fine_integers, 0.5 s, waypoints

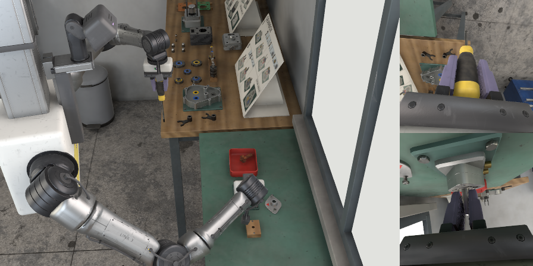R 614 -45 62, 13 73 -67, -98 17 0, 11. L 391 301 290, 0 -1 -100, -96 27 0, 29. Base. Camera 249 -1225 1280, 14 77 -62, 98 -21 -4
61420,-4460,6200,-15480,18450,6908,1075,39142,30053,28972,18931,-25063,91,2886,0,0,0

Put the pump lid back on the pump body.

61414,-4475,6118,-15500,18465,6879,2575,39136,30037,29031,18931,-25061,91,14,-1,-4,-1
